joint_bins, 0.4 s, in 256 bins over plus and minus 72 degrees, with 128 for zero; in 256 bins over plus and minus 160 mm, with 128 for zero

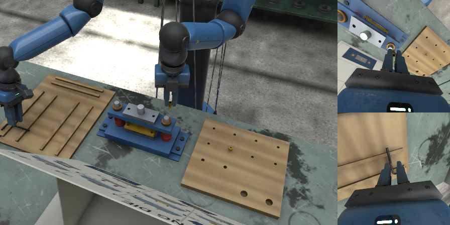R joints 35 29 56 10 -66 61, 583 -519 39, 34 -4 -94, 93 -13 34, 20. L joints -26 19 98 0 -114 41, 498 10 177, 5 -2 -100, -25 97 -3, 12. Torso joints 825. Base. Camera 1111 138 842, -64 -14 -75, -22 98 1

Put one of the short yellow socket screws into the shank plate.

128 128 129 128 128 128 53 112 143 105 128 131 151 1 128 128 128 128
